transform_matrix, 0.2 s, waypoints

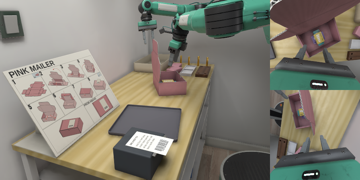R 751 -179 251, -14 23 -96, 96 27 -8, 36. L 594 21 173, 21 -23 -95, -33 -93 15, 60. Base. Camera 544 1101 407, 22 -91 -34, -97 -22 -4
right matrix: -0.244 0.959 -0.141 0.751 0.935 0.271 0.228 -0.179 0.257 -0.076 -0.963 0.251; gripper: 0.036
left matrix: 0.920 -0.329 0.213 0.594 -0.279 -0.932 -0.232 0.021 0.275 0.154 -0.949 0.173; gripper: 0.060
base: 0.000 0.000 0.000

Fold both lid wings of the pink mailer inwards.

right matrix: -0.244 0.959 -0.141 0.751 0.936 0.271 0.226 -0.179 0.255 -0.076 -0.964 0.251
left matrix: 0.854 -0.465 0.233 0.589 -0.391 -0.870 -0.302 0.045 0.343 0.167 -0.924 0.191
